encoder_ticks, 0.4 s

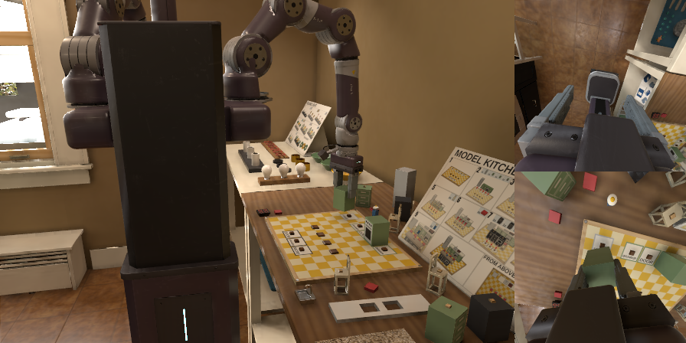R joints 76 42 51 82 3 5 -14, 139 -504 100, 0 0 -100, -90 -43 0, 47. L joints -13 36 20 96 0 28 13, 452 98 256, 0 0 -100, 0 -100 0, 94. Torso joints 910. Base. Camera -904 -56 493, 95 -15 -28, -16 -99 -2
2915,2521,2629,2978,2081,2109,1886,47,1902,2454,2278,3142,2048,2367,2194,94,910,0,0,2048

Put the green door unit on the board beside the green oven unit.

3035,2522,2629,2974,2084,2116,1418,35,1902,2455,2277,3142,2047,2367,2194,94,910,0,0,2048
